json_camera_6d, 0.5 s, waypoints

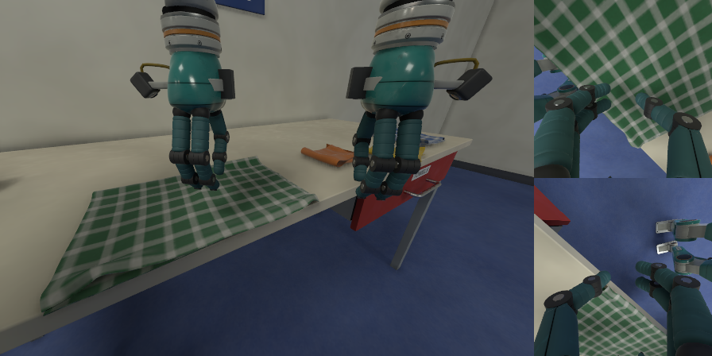R 137 2 246, -1 90 44, -14 43 -89, 32, tips 0 -25 145, 12 24 147, -12 24 147. L -82 -8 268, -1 90 44, 14 -43 89, 31, tips 0 25 145, 12 -24 146, -12 -23 147. Base. Head 0 26. Camera 976, 0 -90 -44
{"right": {"position": [0.137, 0.002, 0.246], "rotation": [0.990, 0.069, -0.121, -0.139, 0.430, -0.892], "gripper": 0.032, "thumb": [0.000, -0.025, 0.145], "index": [0.012, 0.024, 0.147], "middle": [-0.012, 0.024, 0.147]}, "left": {"position": [-0.082, -0.008, 0.268], "rotation": [-0.990, -0.067, 0.125, 0.142, -0.432, 0.891], "gripper": 0.031, "thumb": [0.000, 0.025, 0.145], "index": [0.012, -0.024, 0.146], "middle": [-0.012, -0.023, 0.147]}, "base": [0.000, 0.000, 0.000], "head": [0.000, 0.451]}

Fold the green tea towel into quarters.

{"right": {"position": [0.090, -0.025, 0.282], "rotation": [0.741, 0.303, -0.599, -0.671, 0.302, -0.677], "gripper": 0.031, "thumb": [0.000, -0.025, 0.145], "index": [0.012, 0.024, 0.147], "middle": [-0.012, 0.024, 0.147]}, "left": {"position": [-0.043, -0.075, 0.385], "rotation": [-0.734, -0.307, 0.605, 0.678, -0.301, 0.670], "gripper": 0.032, "thumb": [0.000, 0.025, 0.145], "index": [0.012, -0.024, 0.147], "middle": [-0.012, -0.023, 0.147]}, "base": [0.000, 0.000, 0.000], "head": [0.000, 0.451]}
